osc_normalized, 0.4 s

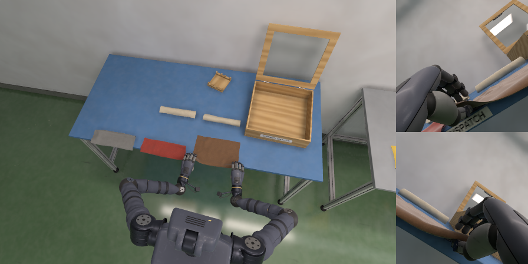R 565 -126 873, 86 12 -50, 50 7 86, 16, tips 15 29 124, 21 60 126, 4 60 125, -13 60 122, -28 63 109. L 567 126 876, 86 -12 -50, -50 7 -86, 13, tips 15 -33 125, 21 -63 125, 4 -59 126, -12 -60 122, -27 -69 110. Base. Camera 4 -65 2341, 45 12 -88, 20 -98 -4

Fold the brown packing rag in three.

[0.000, 0.000, 0.000, 0.000, 0.000, 0.000, 0.98, 0.001, 0.036, 0.000, 0.000, -0.045, 0.001, 0.000, -0.038, 0.001, 0.000, -0.045, 0.001, 0.005, -0.048, 0.000, 0.000, 0.000, 0.000, 0.000, 0.000, 0.000, 1.00, -0.002, -0.037, 0.000, 0.000, 0.037, 0.001, 0.000, 0.046, 0.001, 0.000, 0.047, 0.001, -0.001, 0.046, -0.003, 0.000, 0.000, 0.000]
